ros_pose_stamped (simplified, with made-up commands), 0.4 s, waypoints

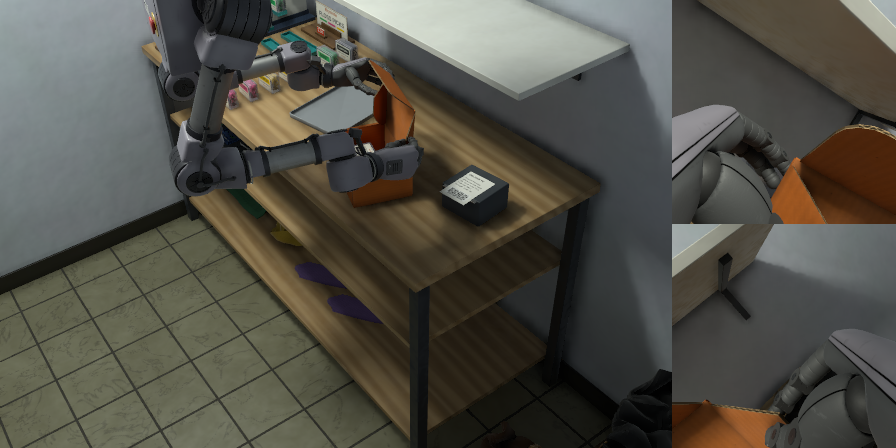R 414 -123 196, 54 80 -26, 83 -55 0, 0, tips 15 38 124, 21 54 126, 5 53 126, -11 52 120, -28 49 109. L 465 129 210, 44 -85 -28, -89 -38 -25, 43, tips 15 -17 124, 23 -74 125, 5 -74 125, -13 -75 121, -34 -75 110. Base. Camera -238 -1514 1205, 25 74 -63, 93 -36 -6
right_pose: {position: {x: 0.4141, y: -0.1232, z: 0.1965}, orientation: {x: -0.699, y: -0.375, z: -0.537, w: 0.287}}
right_gripper: {position: 0.0004}
right_thumb: {thumb_x: 0.0146, thumb_y: 0.0381, thumb_z: 0.1245}
right_index: {index_x: 0.0210, index_y: 0.0540, index_z: 0.1263}
right_middle: {middle_x: 0.0050, middle_y: 0.0530, middle_z: 0.1257}
right_ring: {ring_x: -0.0112, ring_y: 0.0515, ring_z: 0.1204}
right_little: {little_x: -0.0284, little_y: 0.0486, little_z: 0.1093}
left_pose: {position: {x: 0.4650, y: 0.1290, z: 0.2103}, orientation: {x: 0.622, y: -0.505, z: 0.548, w: 0.240}}
left_gripper: {position: 0.0425}
left_thumb: {thumb_x: 0.0148, thumb_y: -0.0169, thumb_z: 0.1243}
left_index: {index_x: 0.0230, index_y: -0.0744, index_z: 0.1252}
left_middle: {middle_x: 0.0050, middle_y: -0.0745, middle_z: 0.1254}
left_ring: {ring_x: -0.0132, ring_y: -0.0746, ring_z: 0.1215}
left_little: {little_x: -0.0339, little_y: -0.0750, little_z: 0.1097}
base: {forward: 0.0000, left: 0.0000, turn_left: 0.000}

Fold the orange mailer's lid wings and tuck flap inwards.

right_pose: {position: {x: 0.4033, y: -0.1123, z: 0.1967}, orientation: {x: -0.692, y: -0.412, z: -0.510, w: 0.302}}
right_gripper: {position: 0.0037}
right_thumb: {thumb_x: 0.0146, thumb_y: 0.0360, thumb_z: 0.1242}
right_index: {index_x: 0.0211, index_y: 0.0567, index_z: 0.1260}
right_middle: {middle_x: 0.0050, middle_y: 0.0567, middle_z: 0.1253}
right_ring: {ring_x: -0.0112, ring_y: 0.0550, ring_z: 0.1208}
right_little: {little_x: -0.0295, little_y: 0.0523, little_z: 0.1093}
left_pose: {position: {x: 0.4654, y: 0.1284, z: 0.2103}, orientation: {x: 0.623, y: -0.504, z: 0.548, w: 0.239}}
left_gripper: {position: 0.0230}
left_thumb: {thumb_x: 0.0159, thumb_y: -0.0319, thumb_z: 0.1222}
left_index: {index_x: 0.0220, index_y: -0.0673, index_z: 0.1241}
left_middle: {middle_x: 0.0050, middle_y: -0.0713, middle_z: 0.1244}
left_ring: {ring_x: -0.0122, ring_y: -0.0685, ring_z: 0.1215}
left_little: {little_x: -0.0329, little_y: -0.0690, little_z: 0.1097}
base: {forward: -0.0001, left: -0.0001, turn_left: 0.000}
